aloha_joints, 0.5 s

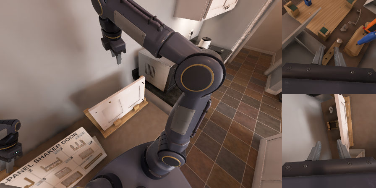R joints -41 18 -14 61 -25 92 -76, 489 -141 1362, 36 -5 -93, -93 -14 -35, 42. L joints 29 36 6 85 -60 82 -36, 384 530 1005, -45 47 -76, 67 74 6, 27. Torso joints 586. Base. Head -29 49. Camera 41 -36 1597, 58 -32 -75, -48 -88 0
[0.502, 0.632, 0.103, 1.481, -1.049, 1.425, -0.632, 0.24, -0.718, 0.312, -0.248, 1.064, -0.434, 1.603, -1.330, 0.38, 0.586, 0.000, 0.000, 0.000, -0.500, 0.850]

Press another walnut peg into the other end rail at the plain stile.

[0.583, 0.943, 0.037, 1.318, -1.164, 1.323, -0.630, 0.24, -0.718, 0.311, -0.248, 1.065, -0.434, 1.604, -1.330, 0.38, 0.586, 0.000, 0.000, 0.000, -0.500, 0.849]
